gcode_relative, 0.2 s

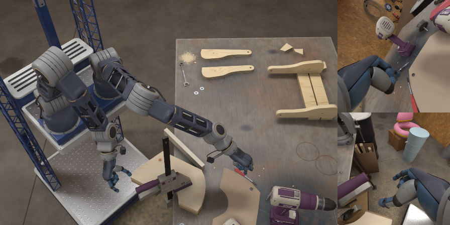R 620 -137 152, 53 33 -78, 9 -94 -33, 42, tips 13 2 104, 13 77 105, 5 37 62, -9 34 56. L 908 262 91, 29 8 -95, -92 -24 -30, 0, tips 17 -37 67, 15 -39 104, 5 -36 62, -8 -33 56. Camera 1279 -451 1460, -47 41 -79, 69 72 -4

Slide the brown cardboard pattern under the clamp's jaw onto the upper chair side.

T1 G91 G1 X4.8 Y14.8 Z-5.8 A10.1 B-3.3 C-9.9 S41.8
T2 G91 G1 X28.7 Y-1.0 Z-27.8 A-0.4 B-0.8 C0.8 S0.0
